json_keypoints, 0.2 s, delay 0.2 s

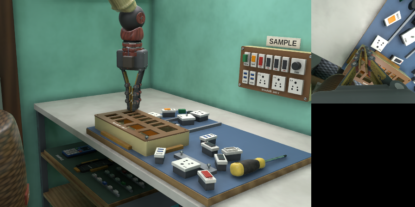R 510 310 82, 1 0 -100, 87 -49 1, 7. Camera 304 -818 380, 24 94 -25, 97 -24 2
{"arm": {"points": [508.7, 309.2, 202.2, 498.2, 316.3, 82.1, 521.8, 303.0, 82.3]}}

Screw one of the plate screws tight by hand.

{"arm": {"points": [510.1, 309.6, 202.3, 492.6, 321.2, 82.3, 529.3, 300.6, 82.3]}}
